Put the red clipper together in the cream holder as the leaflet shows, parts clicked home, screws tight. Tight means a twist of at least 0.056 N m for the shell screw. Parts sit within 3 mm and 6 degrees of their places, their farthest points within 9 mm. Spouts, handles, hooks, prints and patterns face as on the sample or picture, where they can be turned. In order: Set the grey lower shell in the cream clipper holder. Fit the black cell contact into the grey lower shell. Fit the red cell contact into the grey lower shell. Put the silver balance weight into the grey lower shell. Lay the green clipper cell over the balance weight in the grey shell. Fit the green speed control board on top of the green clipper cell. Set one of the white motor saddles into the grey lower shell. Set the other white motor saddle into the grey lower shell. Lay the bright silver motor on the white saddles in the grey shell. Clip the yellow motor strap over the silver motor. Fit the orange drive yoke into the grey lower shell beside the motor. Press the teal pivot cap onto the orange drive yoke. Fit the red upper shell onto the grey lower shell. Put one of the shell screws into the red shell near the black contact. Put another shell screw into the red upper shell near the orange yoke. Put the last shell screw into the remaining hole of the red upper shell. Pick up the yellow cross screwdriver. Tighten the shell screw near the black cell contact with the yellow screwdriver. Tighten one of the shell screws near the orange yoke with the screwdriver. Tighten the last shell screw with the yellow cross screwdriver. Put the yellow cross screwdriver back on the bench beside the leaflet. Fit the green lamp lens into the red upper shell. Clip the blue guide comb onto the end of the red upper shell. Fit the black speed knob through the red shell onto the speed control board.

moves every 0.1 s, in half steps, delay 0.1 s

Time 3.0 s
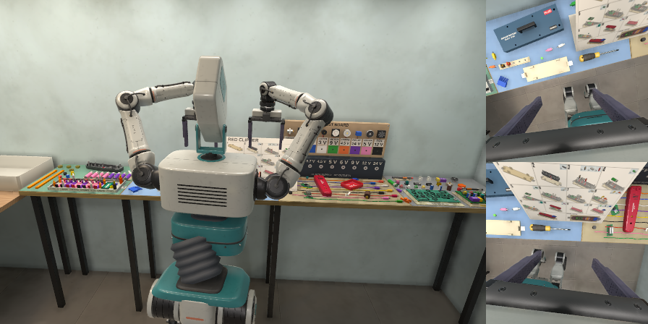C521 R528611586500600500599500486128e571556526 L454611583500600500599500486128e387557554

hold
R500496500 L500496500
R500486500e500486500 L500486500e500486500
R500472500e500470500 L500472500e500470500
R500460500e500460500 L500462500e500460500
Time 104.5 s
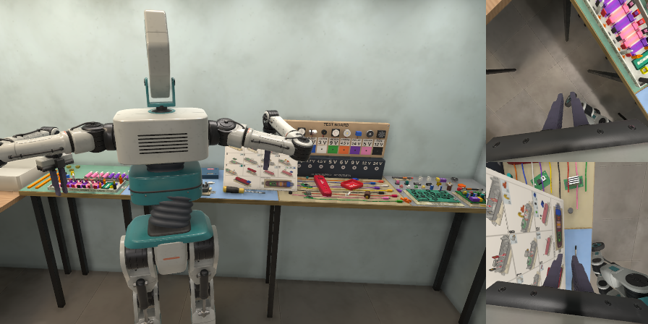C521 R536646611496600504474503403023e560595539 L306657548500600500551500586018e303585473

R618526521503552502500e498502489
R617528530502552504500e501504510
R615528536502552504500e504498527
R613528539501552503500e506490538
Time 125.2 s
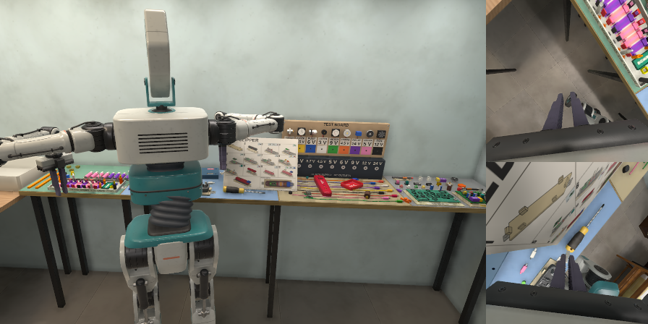C521 R478651616506594466547468418008e538585603 L306657548500600500551500586018e303585473

R406498476478432543500e441522545
R407498477478434543500
R413498478479436542500
R436508481481446535500
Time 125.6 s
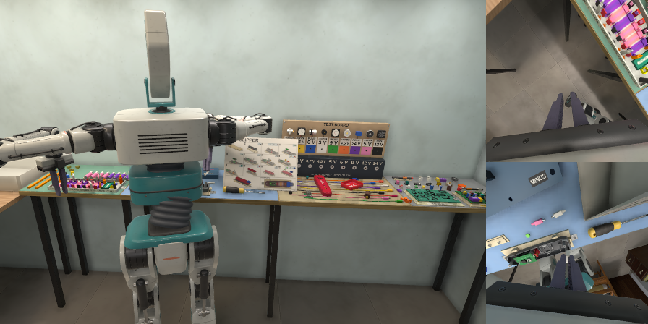C521 R454651610497586449592483465008e524590613 L306657548500600500551500586018e303585473

R457518488487460527500
R474528492493478514500
R483536496
R491542499
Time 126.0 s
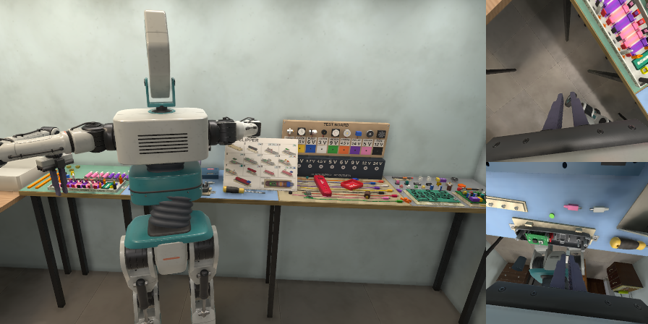C521 R443654606498579438600500497008e513597618 L306657548500600500551500586018e303585473

R497544501
R500538500
R500530500
R500518500
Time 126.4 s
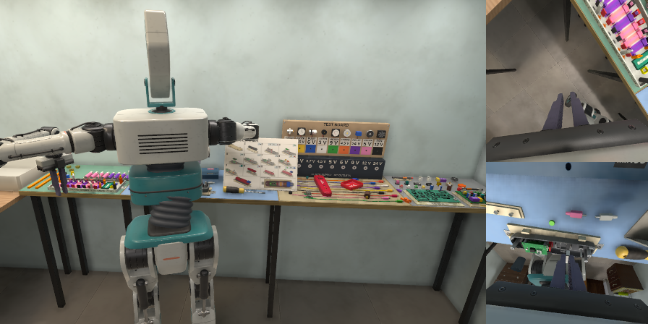C521 R442663606498579438600500497008e511601617 L306657548500600500551500586018e303585473

hold
hold
hold
hold
hold
